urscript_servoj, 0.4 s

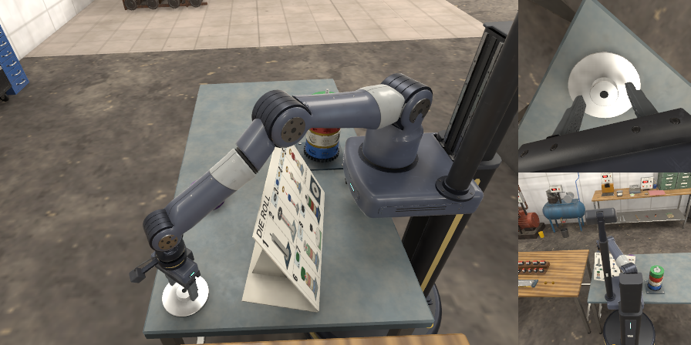R joints -27 84 32 0 64 -26, 635 296 37, -1 0 -100, 79 -61 -1, 64. Torso joints 575. Base. Camera 430 770 815, 0 -76 -65, -100 3 -4
servoj([-0.4721, 1.4696, 0.5599, 0.0079, 1.1189, -0.4490])
rq_move(106)
set_torso([0.575])
set_base([0.000, 0.000, 0.0000])

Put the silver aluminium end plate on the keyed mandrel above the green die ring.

servoj([-0.4719, 1.5062, 0.5321, 0.0074, 1.1129, -0.4490])
rq_move(195)
